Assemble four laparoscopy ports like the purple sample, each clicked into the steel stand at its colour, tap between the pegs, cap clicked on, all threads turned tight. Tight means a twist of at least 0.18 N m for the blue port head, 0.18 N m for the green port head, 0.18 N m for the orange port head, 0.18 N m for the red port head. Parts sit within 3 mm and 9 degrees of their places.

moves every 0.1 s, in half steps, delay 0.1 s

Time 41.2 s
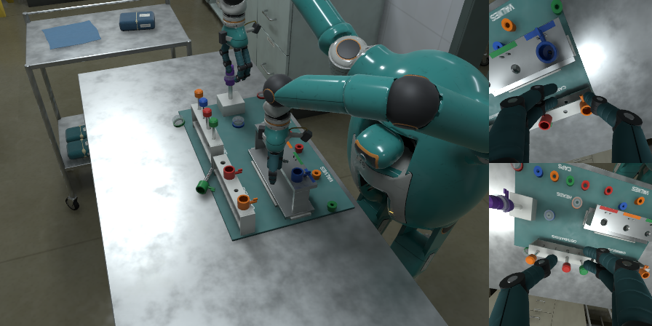C541 R494667547500600500558500419039t500472646i512527647m488527646e538620606 L515694466500600500488500401039t500528645i512472647m488473647e571614423

L418528460500494500500
L445530473
L471524486
hold
hold
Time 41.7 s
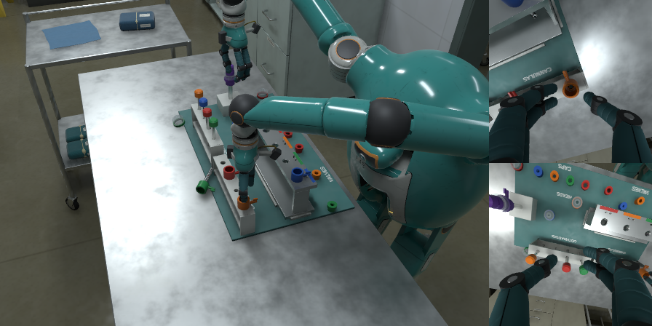C541 R494667547500600500558500419039t500472646i512527647m488527646e538620606 L502701459500600500490500400039t500528645i512472647m488473647e566625427

hold
hold
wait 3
L496518499
L495534497501500498500
L497540497501502498500
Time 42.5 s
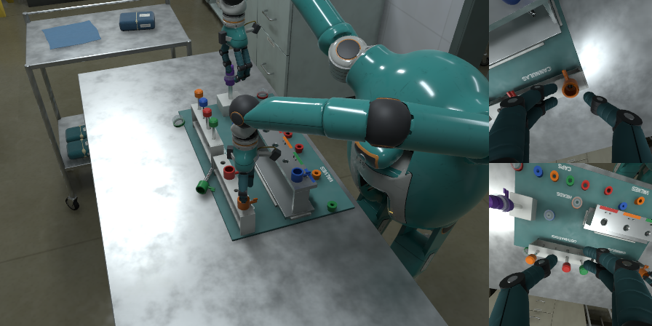C541 R494667547500600500558500419039t500472646i512527647m488527646e538620606 L501703459500600500490499400039t500528645i512472647m488473647e565627427

L498534499500504500500t500496500i500504500m500504500
L500520500500500500500t500488500i500512500m500512500
L500506500500496500500t500488500i500512500m500512500
L500500500t500497499i500502499m500502499
Lt500488495i500508497m500509496
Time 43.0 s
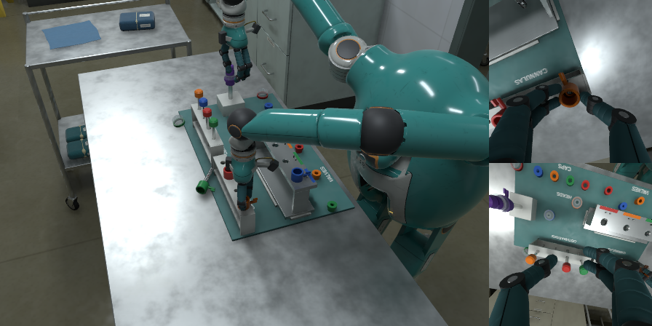C541 R494667547500600500558500419039t500472646i512527647m488527646e538620606 L501708459500600500491500400025t500521646i512480647m488479648e564629427

Lt500477489i500516493m500517493
Lt500472486i500521491m500522491
Lt500474487
Lt500474487i500522491m500523491
hold
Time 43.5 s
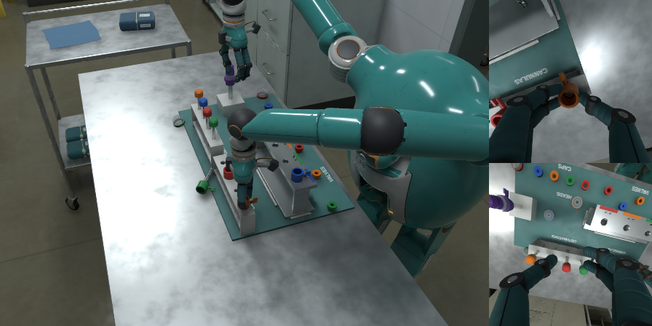C541 R494667547500600500558500419039t500472646i512527647m488527646e538620606 L501709459500600500491500400022t500519644i512481646m488480646e564629427

hold
R491516527 L500470500
R480532553 L500438500
R479534563 L502416501
R481530555 L505412505
R487518532 L516422527
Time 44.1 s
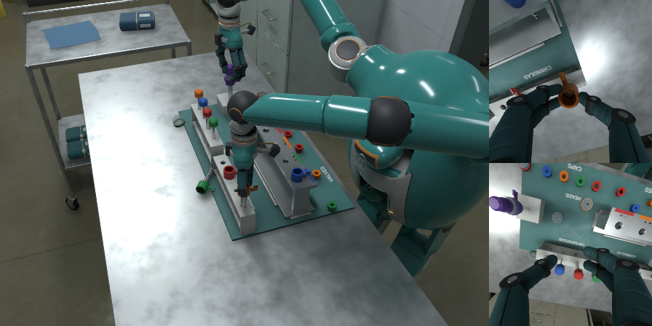C541 R490673558500600499558499419039t500472646i512527647m488527646e545617608 L501693459500600500491500400022t500519644i512481646m488480646e567621427

R495508511 L531438556
L546456585
L556468602
L560476609
L560476609
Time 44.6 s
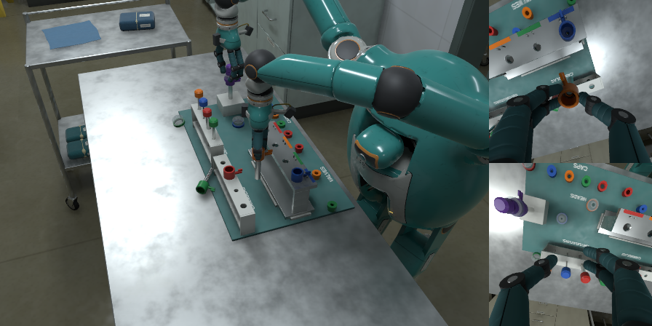C541 R489674560500600500558500419039t500472646i512527647m488527646e546617609 L513681482500600499491499400022t500519644i512481646m488480646e570610436

L558478608e514466564
L557484604e514472564
L545496580
L529504553
L514506524
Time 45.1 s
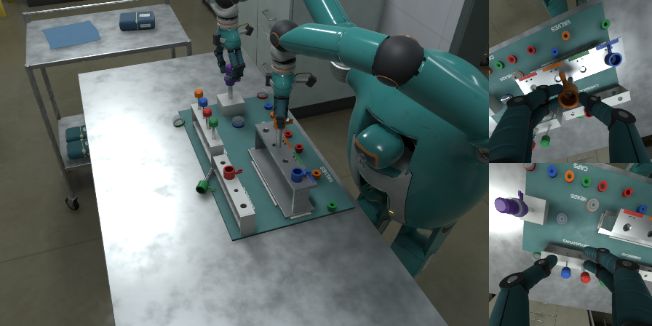C541 R489674560500600500558500419039t500472646i512527647m488527646e546617609 L526678505500600499491499400022t500519644i512481646m488480646e573605450

hold
hold
hold
hold
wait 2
L493506511502500501500
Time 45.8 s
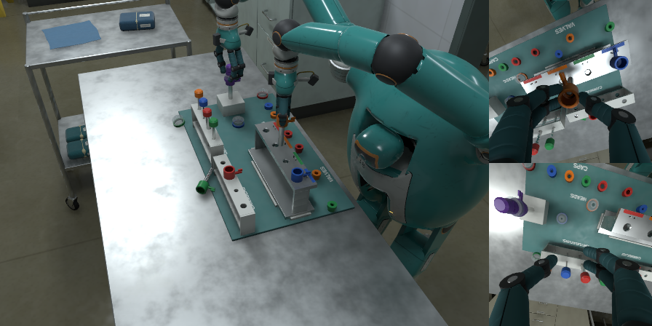C541 R489674559500600500558500419039t500472646i512527647m488527646e546617609 L527679506500600500491500400022t500519644i512481646m488480646e573605450

L488512522502498501500
L485516527502496501500
L488516524504496501500
L493522513
L497528503
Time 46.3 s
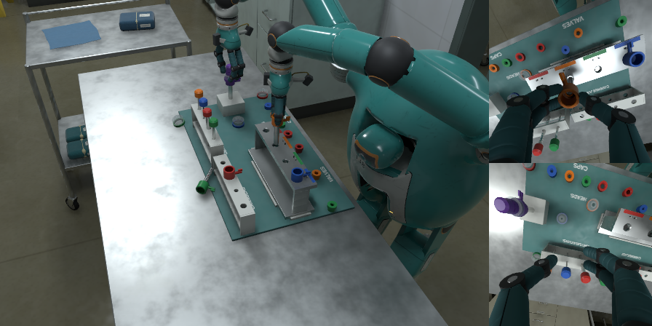C541 R489674560500600500558500419039t500472646i512527647m488527646e546617609 L523683511500600502493502400022t500519644i512481646m488480646e571609455

L500520500
hold
L500500500
hold
L500504500
L500524500
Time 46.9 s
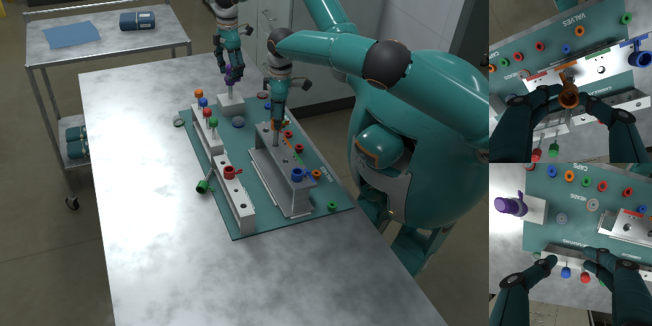C541 R489674559500600500558500419039t500472646i512527647m488527646e546617609 L523686511500600502493502400022t500519644i512481646m488480646e570610455

L500548500
L500562500
L500562500
L499550502
L499536502
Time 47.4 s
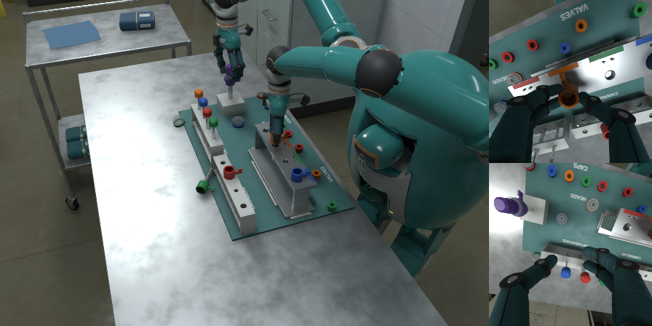C541 R489674559500600500558500419039t500472646i512527647m488527646e546617609 L523700511500600502493502400022t500519644i512481646m488480646e567616456

L499528502
L499532502
L499532502
L499526502
L500510500
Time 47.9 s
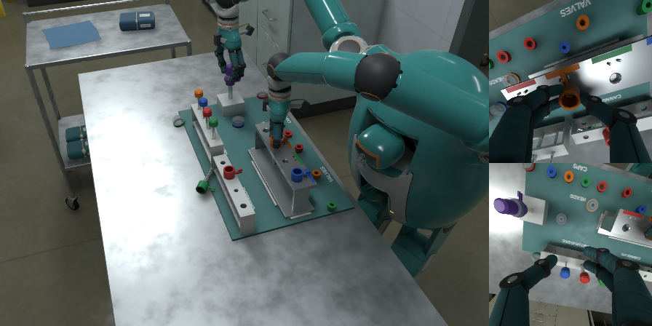C541 R490674559500600500558500419039t500472646i512527647m488527646e546617609 L523702511499600503494503400021t500520644i512482644m488482645e567617455

L500496500
L500494500
hold
hold
hold
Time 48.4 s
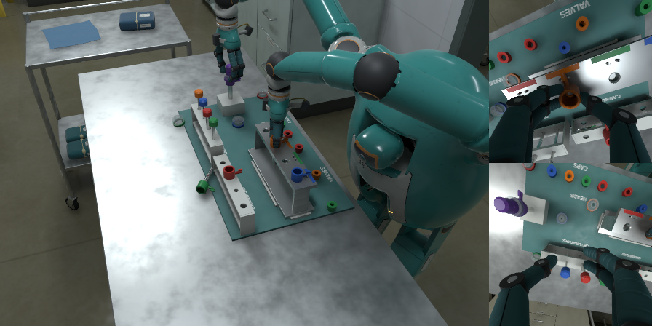C541 R489674559500600500558500419039t500472646i512527647m488527646e546617609 L524701511500600503494502400022t500520644i512482645m488481645e567617455

L500498500500504500500t500478491i500515495m500516494
R500500500 L500500500500506500500t500492498i500505499m500506499
Lt500501500i500499500m500499500
L500500500498502499500t500502500i500498500m500498500
Lt500502500i500498500m500497500
